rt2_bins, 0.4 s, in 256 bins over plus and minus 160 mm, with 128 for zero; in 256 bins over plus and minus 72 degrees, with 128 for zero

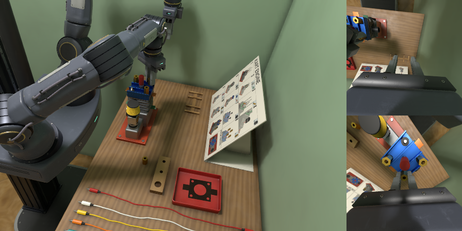R 359 197 1017, 0 0 -100, -78 62 0, 17. L 388 378 1135, 0 0 -100, 0 100 0, 36. Base. Camera 543 -636 1623, -7 73 -68, 98 18 10

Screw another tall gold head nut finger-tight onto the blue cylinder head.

0 128 128 128 128 128 49 254 128 128 128 128 128 128 171 128 128 128
